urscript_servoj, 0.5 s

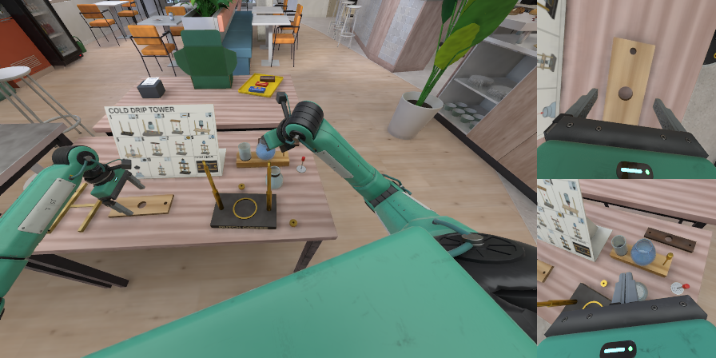R joints 41 35 -31 128 -142 98 35, 582 -188 973, 65 17 -74, 26 -97 0, 0. L joints 50 43 -44 86 -108 99 -74, 632 316 814, -6 -20 -98, -97 25 0, 103. Torso joints 575. Base. Camera 128 -25 1362, 61 -21 -77, -33 -94 0
servoj([0.7116, 0.6178, -0.5325, 2.2353, -2.4777, 1.7134, 0.6133]) # right
rq_move(255) # right
servoj([0.8666, 0.7480, -0.7610, 1.5008, -1.8917, 1.7346, -1.2995]) # left
rq_move(16) # left
set_torso([0.575])
set_base([0.000, 0.000, 0.0000])

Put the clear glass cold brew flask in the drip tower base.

servoj([0.4885, 0.7486, -0.4867, 2.2973, -2.4815, 1.5045, 0.5407]) # right
rq_move(88) # right
servoj([0.8665, 0.7479, -0.7610, 1.4998, -1.8916, 1.7343, -1.3002]) # left
set_base([0.000, 0.000, 0.0002])
